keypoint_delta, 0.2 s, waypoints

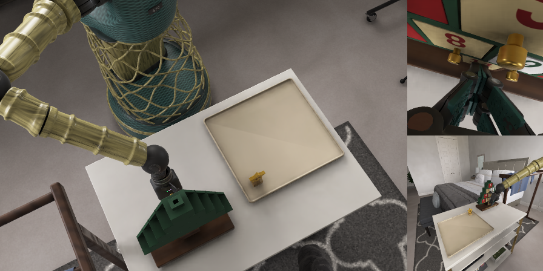R -172 1423 386, 20 90 -39, -89 0 -46, 0. Base. Camera 1491, -6 91 41, 100 6 0

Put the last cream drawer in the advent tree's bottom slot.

R500500500501499499501499499 B500500500
